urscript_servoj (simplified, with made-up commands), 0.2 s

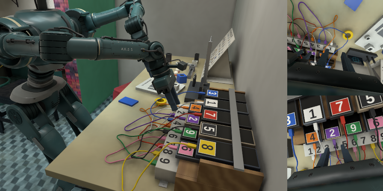R joints 98 21 -106 70 80 -64 54, 652 -117 129, 44 -1 -90, 0 -100 1, 37. L joints 109 19 -104 96 82 -74 80, 526 29 186, 43 -1 -90, 0 100 -1, 40. Torso joints 348. Base. Camera 750 -797 503, -28 85 -45, 95 31 1
right: servoj([1.7114, 0.3630, -1.8420, 1.2284, 1.3896, -1.1247, 0.9446])
right: rq_move(170)
left: servoj([1.9068, 0.3275, -1.8219, 1.6771, 1.4393, -1.2891, 1.3884])
left: rq_move(163)
set_torso([0.348])
set_base([0.000, 0.000, 0.0000])

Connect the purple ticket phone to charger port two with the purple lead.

right: servoj([1.7860, 0.4736, -1.8469, 1.4664, 1.3758, -1.1774, 1.0599])
right: rq_move(161)
left: servoj([1.9358, 0.3645, -1.8079, 1.7583, 1.4521, -1.3158, 1.4246])
set_torso([0.350])
set_base([0.000, 0.000, 0.0003])
